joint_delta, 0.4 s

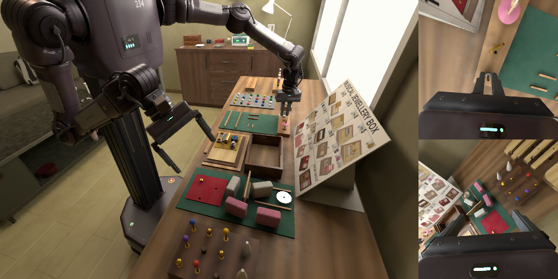R joints -16 4 -9 139 9 -88 29, 439 -181 230, 56 7 -82, -36 -88 -32, 110. L joints 79 42 -121 44 -56 19 -146, 553 466 43, 0 0 -100, -92 -40 0, 15. Torso joints 781. Base. Camera 674 -489 550, -42 69 -59, 87 49 -5

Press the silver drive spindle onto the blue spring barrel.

L500500500500499500500485 B500500500
